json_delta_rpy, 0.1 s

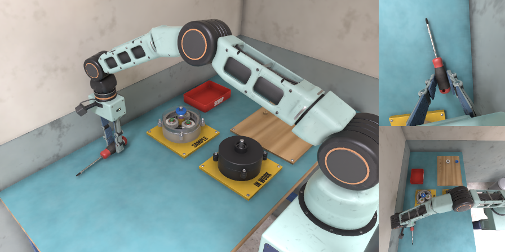R 691 102 888, 1 0 -100, 99 13 1, 32. Base. Camera -68 522 1583, 56 -57 -60, -72 -70 -1

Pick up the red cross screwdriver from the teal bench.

{"arm": {"position": {"x": 0.0, "y": 0.0, "z": 5.0}, "grip": 0.00}}
